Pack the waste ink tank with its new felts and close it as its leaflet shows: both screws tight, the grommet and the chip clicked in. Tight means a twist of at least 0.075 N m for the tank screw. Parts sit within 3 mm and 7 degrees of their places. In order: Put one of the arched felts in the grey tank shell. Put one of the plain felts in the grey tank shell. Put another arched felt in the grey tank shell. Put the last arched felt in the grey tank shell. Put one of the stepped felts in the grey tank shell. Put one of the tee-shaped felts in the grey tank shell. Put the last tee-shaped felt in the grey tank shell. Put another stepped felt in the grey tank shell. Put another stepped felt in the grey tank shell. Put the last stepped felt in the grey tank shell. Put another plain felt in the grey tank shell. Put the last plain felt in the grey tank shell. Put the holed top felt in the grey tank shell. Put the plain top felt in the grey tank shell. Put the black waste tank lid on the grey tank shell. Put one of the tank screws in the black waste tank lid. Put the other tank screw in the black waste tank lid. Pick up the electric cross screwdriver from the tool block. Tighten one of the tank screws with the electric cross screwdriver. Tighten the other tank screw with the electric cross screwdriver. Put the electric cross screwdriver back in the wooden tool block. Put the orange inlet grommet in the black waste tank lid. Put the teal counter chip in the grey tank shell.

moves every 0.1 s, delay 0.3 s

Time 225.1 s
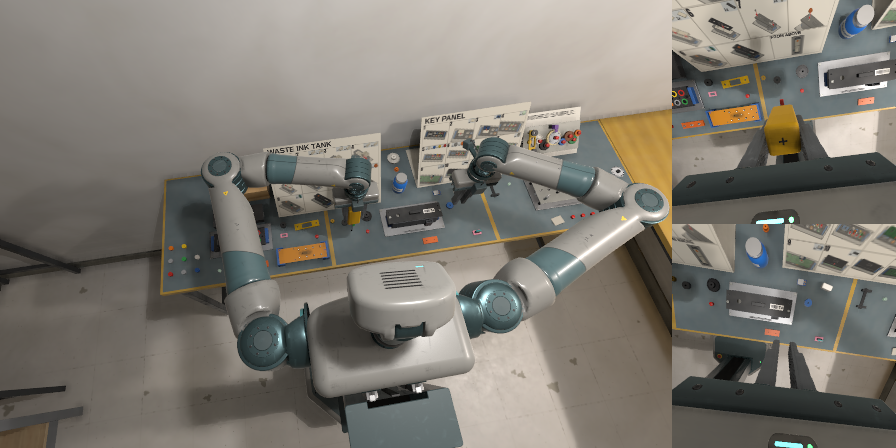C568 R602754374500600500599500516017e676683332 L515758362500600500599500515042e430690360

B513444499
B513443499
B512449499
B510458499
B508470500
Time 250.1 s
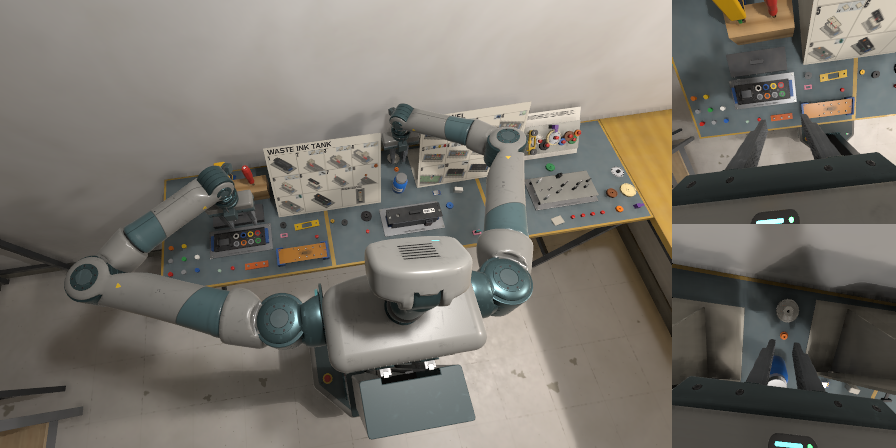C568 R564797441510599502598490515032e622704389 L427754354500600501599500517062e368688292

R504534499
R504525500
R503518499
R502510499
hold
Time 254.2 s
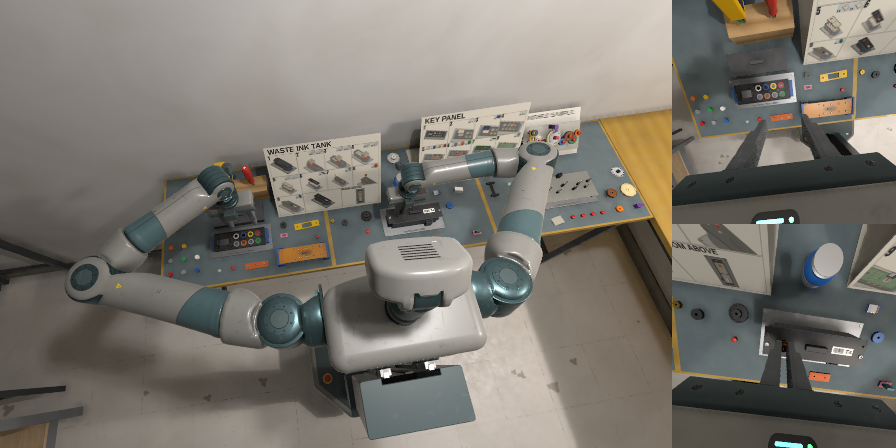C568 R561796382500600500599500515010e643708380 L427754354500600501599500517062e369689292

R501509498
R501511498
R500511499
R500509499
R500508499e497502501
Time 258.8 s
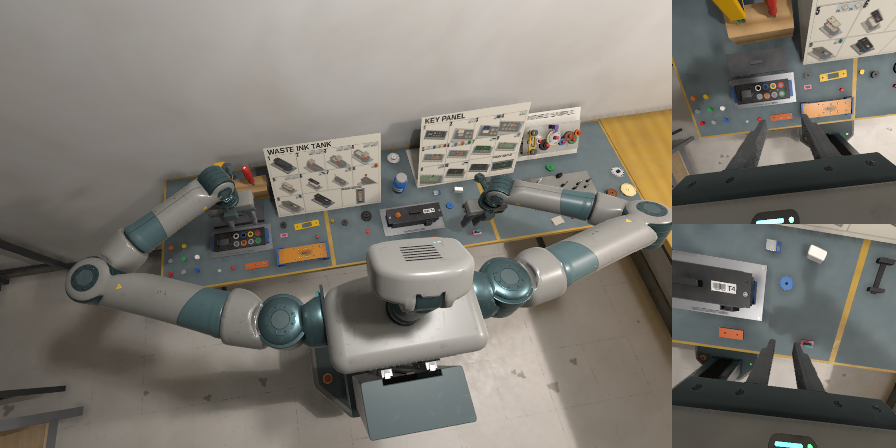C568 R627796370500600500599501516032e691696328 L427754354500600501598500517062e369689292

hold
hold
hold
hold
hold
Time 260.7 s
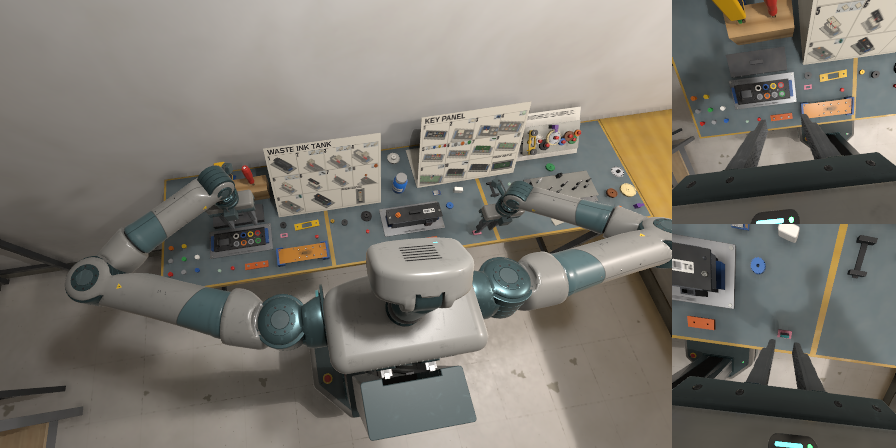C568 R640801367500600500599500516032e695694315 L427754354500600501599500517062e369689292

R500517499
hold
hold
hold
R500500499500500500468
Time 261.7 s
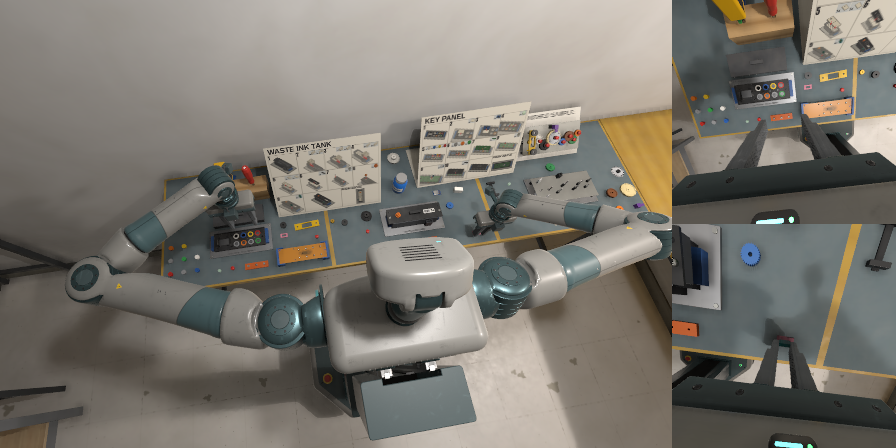C568 R640813367500600500599500516019e693698321 L427754354500600501598500517062e369689292

R500492499
R500484499
R499470499
R496461499501500501500
R484461501502500501500
R469469504503500502500
R449481507504500503500e491503529
R433489511505500504500e484507546
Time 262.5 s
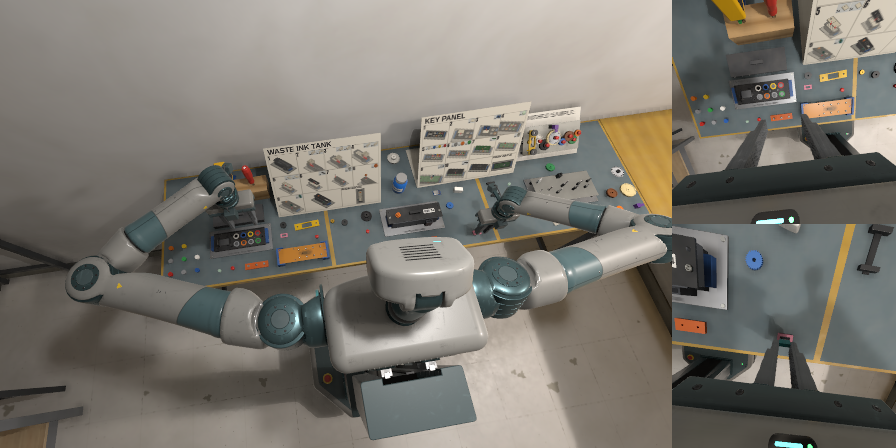C568 R640806367500600500599500515019e695696318 L427754354500600500599500517062e369689292

R423495512506500505500e477511557
R419497512507499506500e472513561
R422498510507499506500e470516558
R430498509506499506500
R446499506505500505500
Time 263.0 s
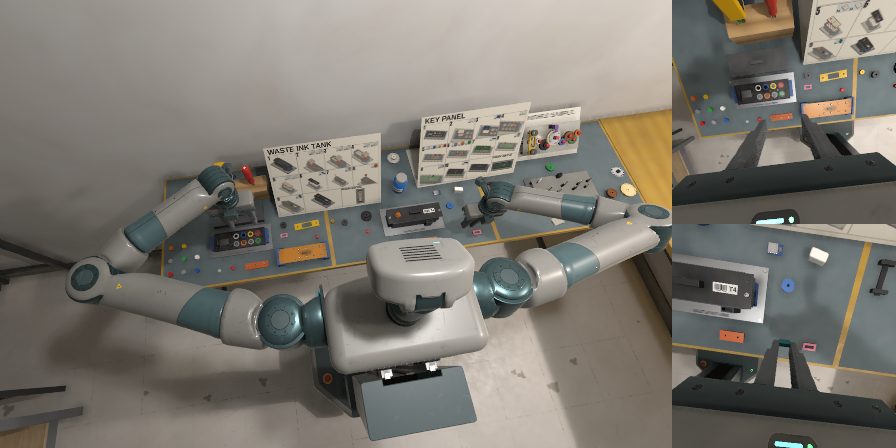C568 R620798371496600506599503515019e691697328 L427754354500600501598500517062e369689292

R462499505
R479499502502500502500
hold
hold
R499499499
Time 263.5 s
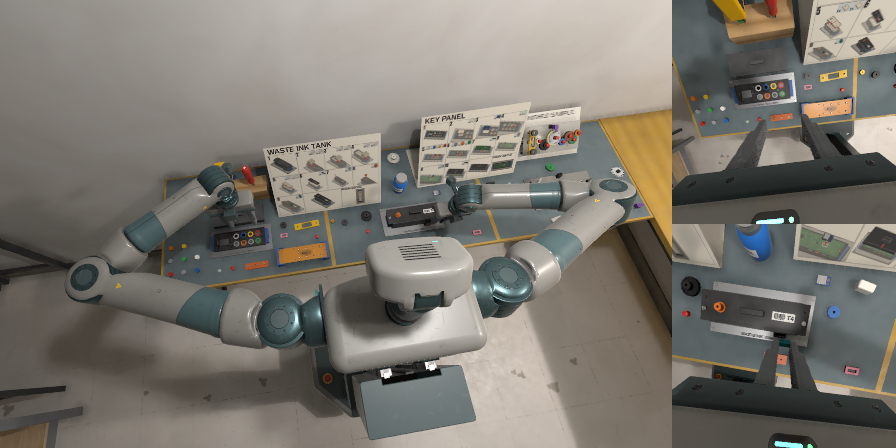C568 R594797374490599513598508516019e680703347 L427754354500600501599500517062e369689292

hold
hold
R500503500
R501507501
R501511501
R501512502
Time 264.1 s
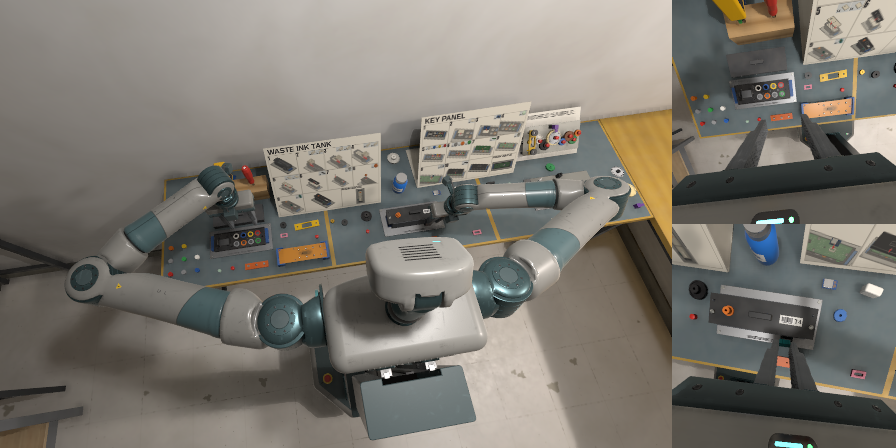C568 R592797375489598514598509517019e678704349 L427754354500600501598500517062e368689292

R500511501
R500509500
R502506498
R503503497
R503502498497500497500
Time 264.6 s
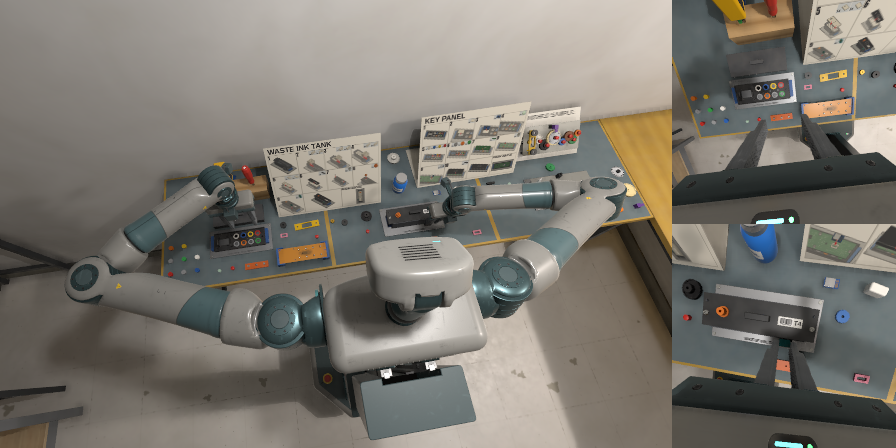C568 R592802376489598514598509517019e677705350 L427754354500600501599500517062e368689292

R501502499492501494500
R499502500489501491500
R498503500488501491500
R499503500492500493500
R499504500495500496500
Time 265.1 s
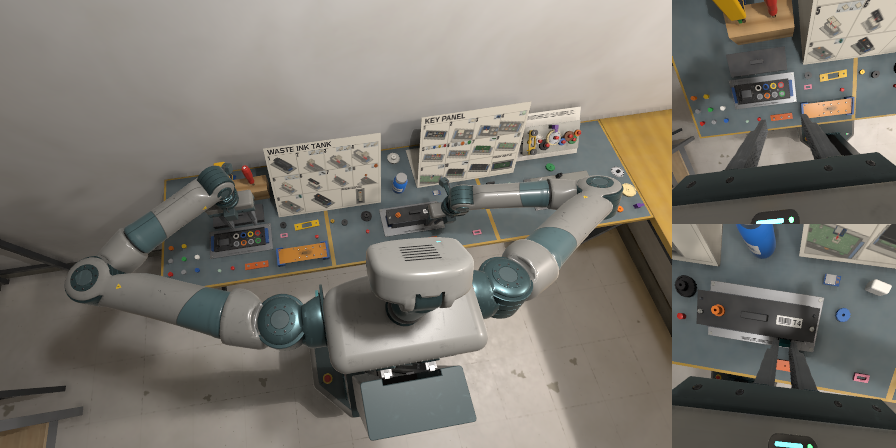C568 R592803375492599510599506516019e676706352 L427754354500600501598500517062e368689292

R500504499
hold
hold
hold
R500505499e498499503
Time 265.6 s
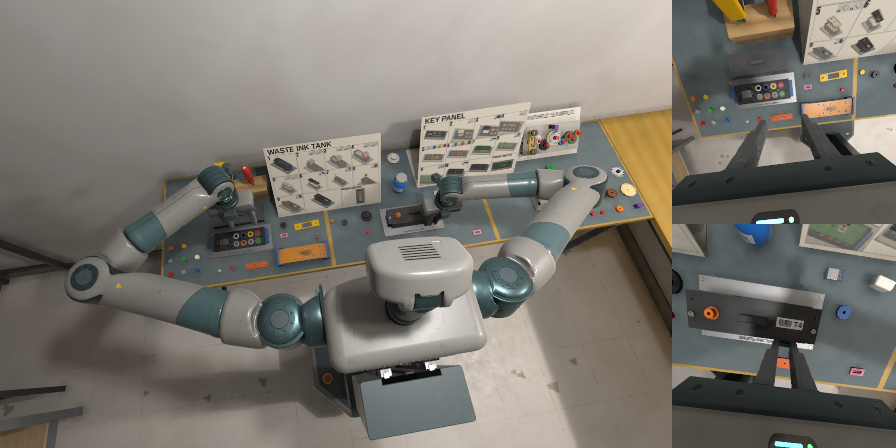C568 R592804376500600500599500515019e670706359 L427754354500600501599500517062e369689292

R500507499
R500510499
R500511499
R500510499
R500507499
R500505499
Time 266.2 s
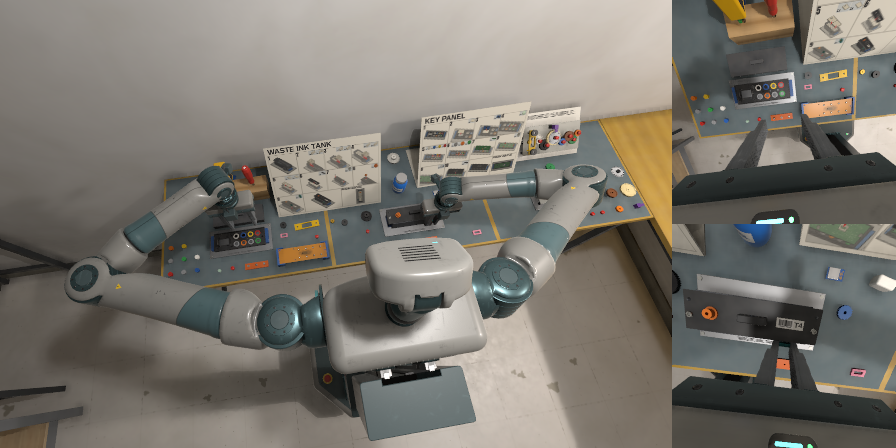C568 R592806376501600500599499515019e669706360 L427754354500600501599500517062e369689292

R500503499
R500500499
R500498499
hold
hold
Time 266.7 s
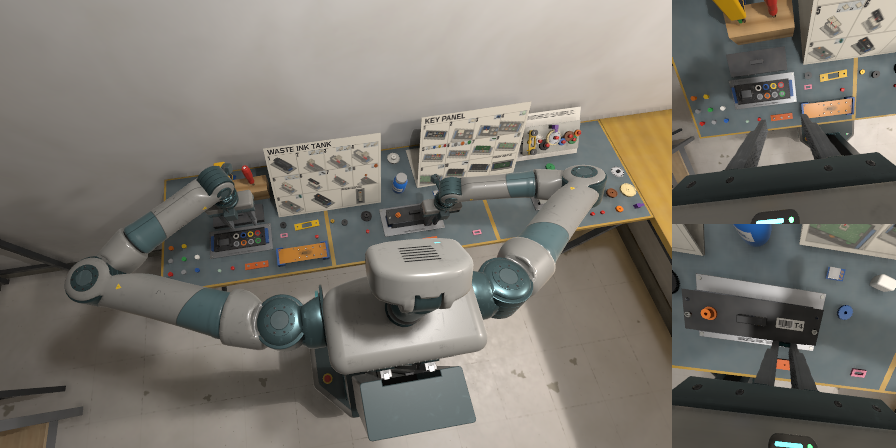C568 R592806376501600500599499515019e669706360 L427754354500600501599500517062e369689292

hold
hold
R500498499500500501510
R500498499500500501509
hold
R500499499
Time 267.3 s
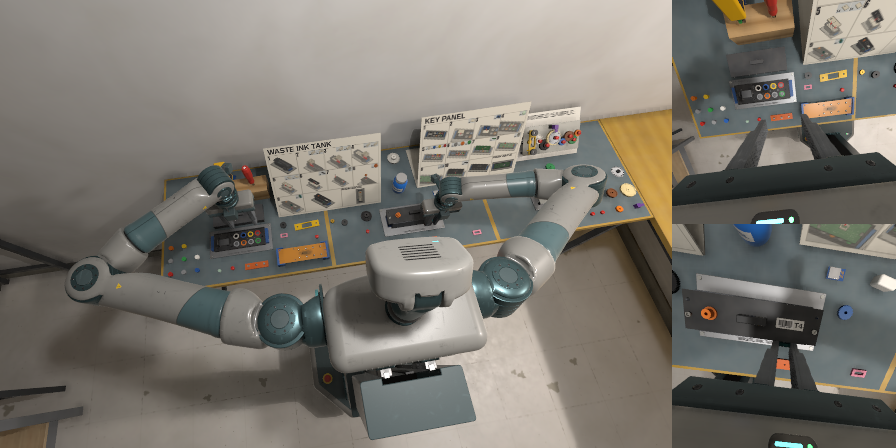C568 R592806376500600500599500515019e669706360 L427754354500600501598500517062e368689292

R500498499
R500491499
R502480499
R511462498
R521445496500500500532
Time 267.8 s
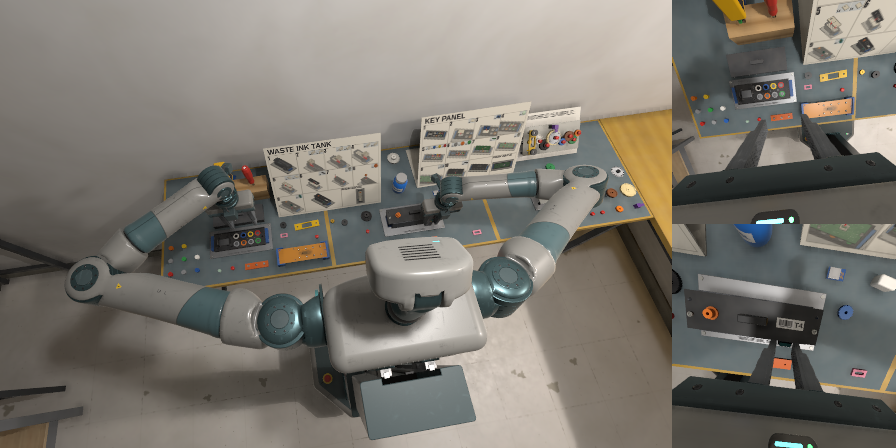C568 R592805376499600500599501515028e670706359 L427754354500600501598500517062e368689292

R535432493
R544427491
R548427490500500499500
R547432490
R537445491
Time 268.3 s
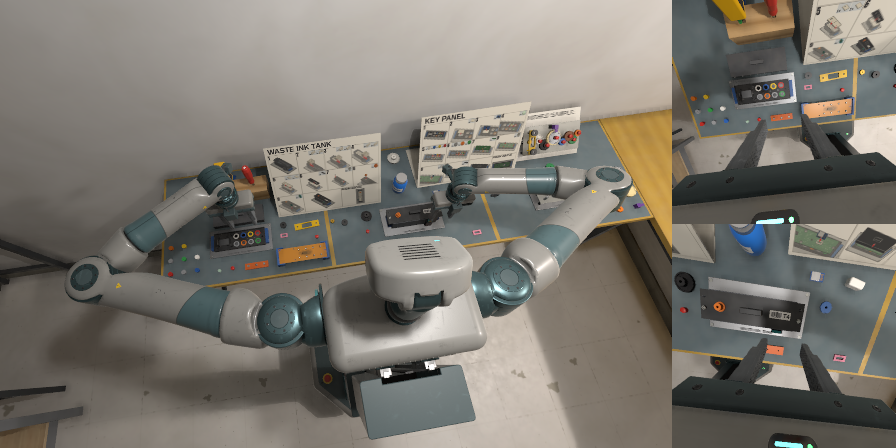C568 R599787375499600500599501515060e676698353 L427754354500600500599500517062e368689292

R527461493
R515478496
hold
R503496499
hold
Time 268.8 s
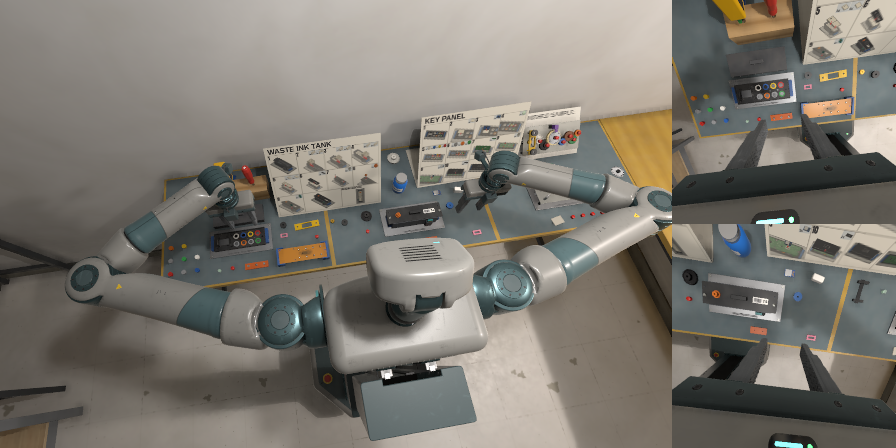C568 R614764372500600501599500515060e689689333 L427754354500600501598500517062e369689292

R501499499500500500500
hold
hold
hold
hold
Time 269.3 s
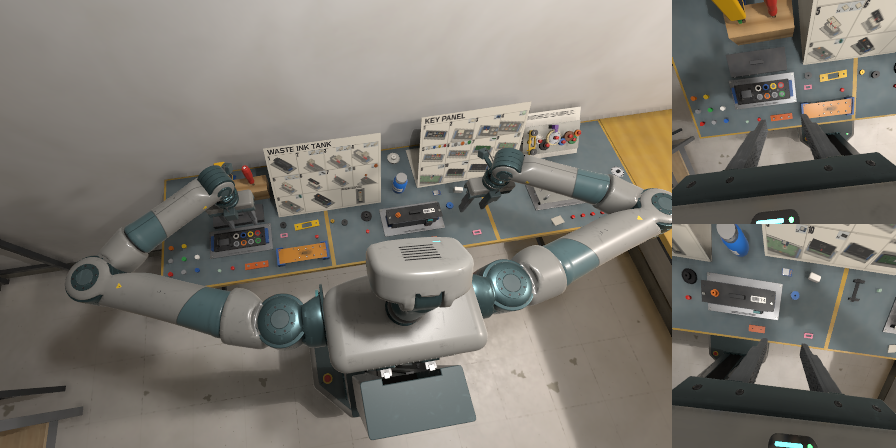C568 R615763372500600500599500515060e690688331 L427754354500600500599500517062e369689292

hold
hold
hold
hold
hold
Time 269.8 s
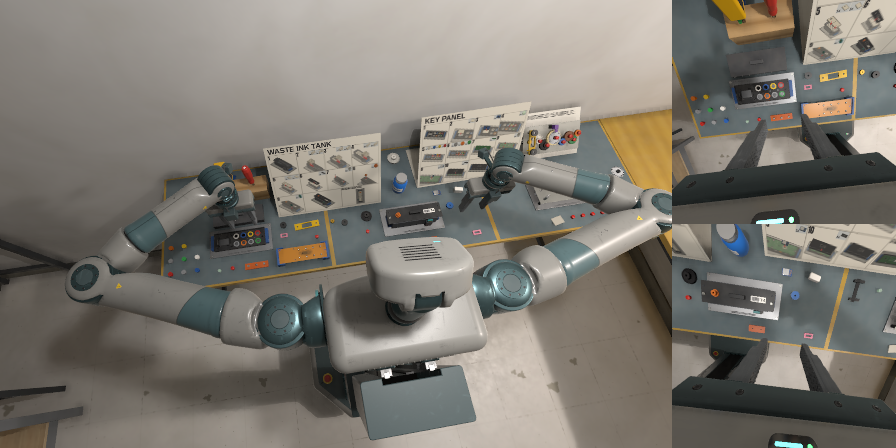C568 R616763372500600500599500515060e690688331 L427754354500600501599500517062e369689292

hold
hold
hold
hold
hold
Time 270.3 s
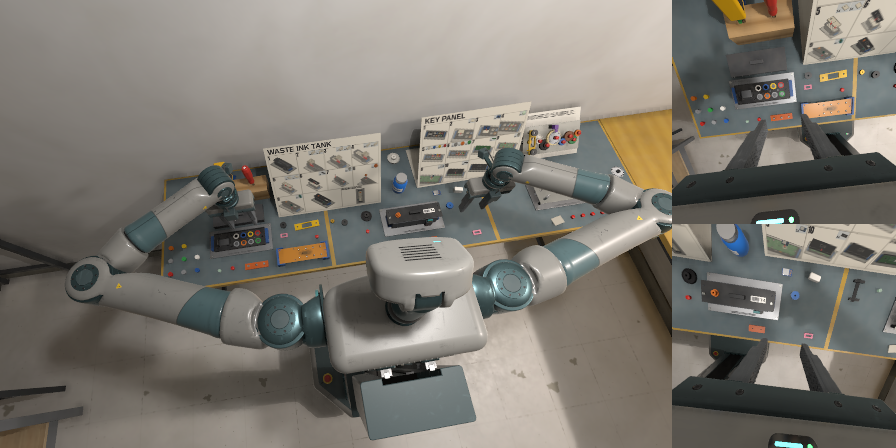C568 R616763372500600500599500515060e690688331 L427754354500600501599500517062e369689292

done
